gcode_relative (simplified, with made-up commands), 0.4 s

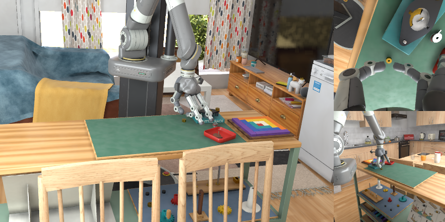R 352 385 882, 0 1 -100, 50 86 1, 18, tips 0 -21 158, 30 125 157, 0 19 160, -30 125 157. Base. Camera 1933 750 1494, -90 -26 -35, -29 95 6

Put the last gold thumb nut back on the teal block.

G91 G1 X0.5 Y-0.3 Z-6.7 A0.0 B0.0 C0.0 S17.3
